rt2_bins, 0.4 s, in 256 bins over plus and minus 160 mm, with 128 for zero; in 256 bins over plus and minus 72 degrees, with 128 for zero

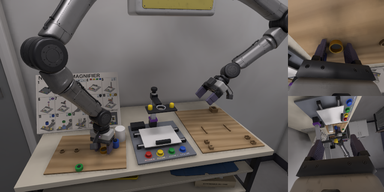R -35 -195 231, -4 71 -70, -100 -4 2, 76. L -39 300 26, 0 0 -100, 52 85 0, 52. Base. Camera -713 288 584, 88 -24 -41, -25 -97 1

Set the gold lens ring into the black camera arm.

0 128 128 128 128 128 128 49 128 128 128 128 128 128 166 128 128 128
